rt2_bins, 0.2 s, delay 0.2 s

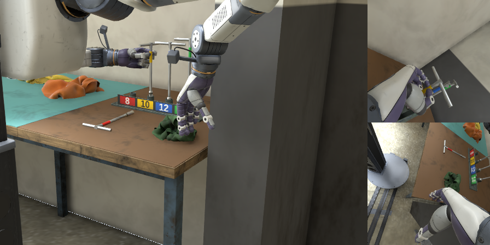R 287 -327 102, -13 -37 -92, 35 85 -39, 96, tips 15 -12 123, 21 106 124, 4 106 125, -13 107 122, -28 104 102. L 674 62 202, -21 -98 5, -98 21 2, 0, tips 17 -36 105, 19 -54 107, 7 -45 62, -10 -43 56, -22 -41 51. Camera -650 -815 439, 83 47 -29, 50 -87 3

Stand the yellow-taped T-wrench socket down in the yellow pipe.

0 128 128 128 128 128 128 0 128 128 128 128 128 128 128 128 128 128 128 128 128 128 128 128 128 124 128 128 128 255 128 128 128 128 128 128 128 128 128 128 128 128 128 128 128
